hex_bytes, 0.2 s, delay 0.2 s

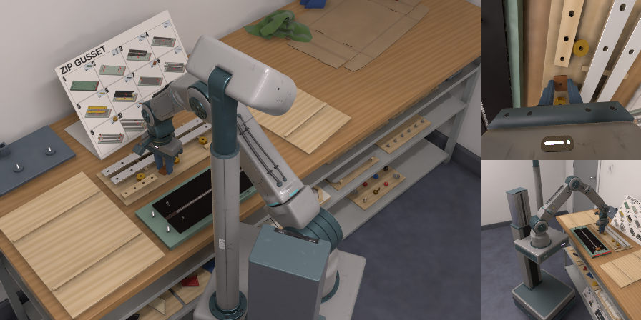R -216 1358 1276, 0 100 1, -85 -1 53, 25. Base. Camera 1379, 0 72 69, 100 0 0

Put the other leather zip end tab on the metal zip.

84D7C46D1807802755D36800800800
